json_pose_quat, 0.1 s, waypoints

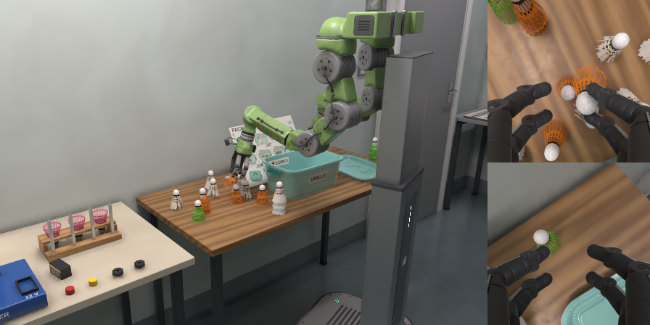R 486 -545 135, 29 -37 -88, -78 -63 1, 42, tips 18 -29 146, 18 29 147, -18 29 147, -18 -29 146. L 502 195 139, 19 20 -96, 71 -70 0, 40, tips 19 28 146, 18 -28 146, -18 -28 146, -18 28 146. Base. Camera -568 1626 791, 55 -77 -32, -81 -58 -1
{"right": {"position": [0.486, -0.545, 0.135], "rotation": [0.108, 0.876, -0.418, 0.216], "gripper": 0.042, "thumb": [0.018, -0.029, 0.146], "index": [0.018, 0.029, 0.147], "middle": [-0.018, 0.029, 0.147], "ring": [-0.018, -0.029, 0.146]}, "left": {"position": [0.502, 0.195, 0.139], "rotation": [0.054, -0.914, -0.381, -0.128], "gripper": 0.040, "thumb": [0.019, 0.028, 0.146], "index": [0.018, -0.028, 0.146], "middle": [-0.018, -0.028, 0.146], "ring": [-0.018, 0.028, 0.146]}, "base": [0.000, 0.000, 0.000]}

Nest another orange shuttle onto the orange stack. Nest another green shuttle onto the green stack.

{"right": {"position": [0.516, -0.532, 0.133], "rotation": [0.094, 0.891, -0.385, 0.222], "thumb": [0.018, -0.030, 0.147], "middle": [-0.018, 0.029, 0.146], "ring": [-0.018, -0.028, 0.146]}, "left": {"thumb": [0.019, 0.027, 0.146], "index": [0.018, -0.027, 0.146], "middle": [-0.018, -0.027, 0.146]}}
